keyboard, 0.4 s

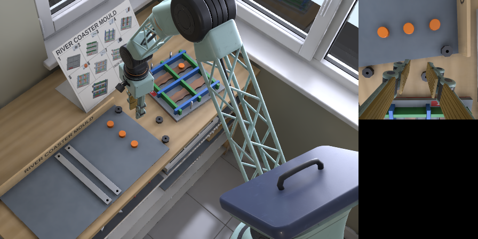R -46 1402 980, 1 100 2, -55 -1 83, 39. Camera 2289, 8 83 56, 100 -9 0

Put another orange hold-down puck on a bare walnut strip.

> a40 f6 s61
